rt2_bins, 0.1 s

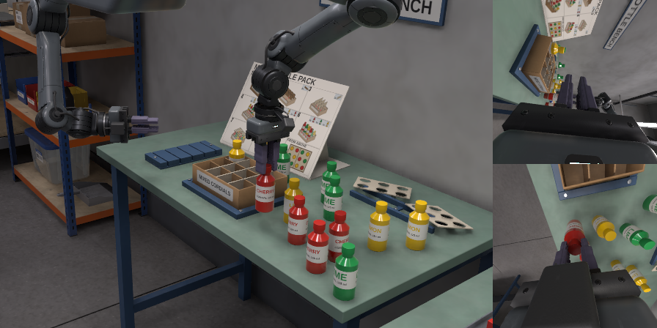R 270 -180 166, 0 0 -100, 100 0 0, 25. L 200 236 170, 82 -58 0, 0 0 100, 14. Base. Camera -601 -1205 704, 58 73 -37, 79 -61 3

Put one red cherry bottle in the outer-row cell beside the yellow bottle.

0 131 134 144 128 128 128 214 128 128 128 128 128 128 218 128 128 128
